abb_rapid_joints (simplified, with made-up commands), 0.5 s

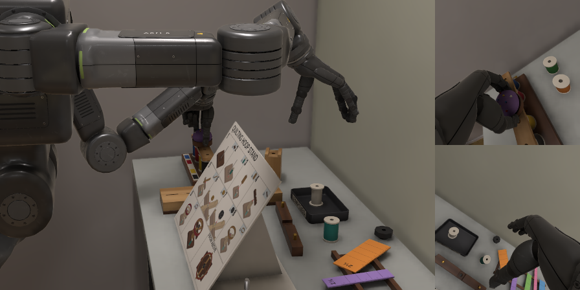R joints 91 15 -89 84 54 -79 73, 571 2 266, 0 0 -100, 100 0 0, 96, tips 15 -12 123, 21 106 124, 4 106 125, -13 107 122, -28 104 102. L joints 17 0 11 108 -43 -111 61, 393 388 103, -1 0 -100, 4 -100 0, 45, tips 15 -17 124, 24 -77 125, 6 -78 125, -10 -43 56, -22 -42 51. Torso joints 315. Base. Camera 119 -1139 638, 19 92 -34, 98 -20 0
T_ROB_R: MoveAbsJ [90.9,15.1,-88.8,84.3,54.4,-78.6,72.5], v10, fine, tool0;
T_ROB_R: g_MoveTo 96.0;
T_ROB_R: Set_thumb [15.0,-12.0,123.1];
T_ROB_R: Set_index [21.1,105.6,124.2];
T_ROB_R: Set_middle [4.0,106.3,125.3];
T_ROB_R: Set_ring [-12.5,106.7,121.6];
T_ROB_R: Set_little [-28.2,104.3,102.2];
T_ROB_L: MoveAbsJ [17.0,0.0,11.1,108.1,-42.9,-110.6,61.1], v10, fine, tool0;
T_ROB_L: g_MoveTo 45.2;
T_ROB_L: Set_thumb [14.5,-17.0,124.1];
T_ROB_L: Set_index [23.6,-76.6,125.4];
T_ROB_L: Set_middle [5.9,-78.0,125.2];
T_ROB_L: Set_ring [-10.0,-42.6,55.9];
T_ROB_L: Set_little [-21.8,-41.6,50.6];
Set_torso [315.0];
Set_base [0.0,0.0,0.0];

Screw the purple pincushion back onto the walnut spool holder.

T_ROB_R: MoveAbsJ [90.9,15.0,-88.8,84.1,54.4,-78.5,72.4], v10, fine, tool0;
T_ROB_L: MoveAbsJ [-0.6,21.5,11.9,121.4,6.5,-89.3,27.4], v200, fine, tool0;
T_ROB_L: g_MoveTo 30.3;
T_ROB_L: Set_thumb [16.5,-38.1,120.0];
T_ROB_L: Set_index [22.3,-66.4,123.1];
T_ROB_L: Set_middle [6.0,-66.9,122.5];
T_ROB_L: Set_ring [-10.5,-42.1,56.5];
T_ROB_L: Set_little [-21.5,-41.6,50.5];
Set_base [-0.1,0.0,0.0];
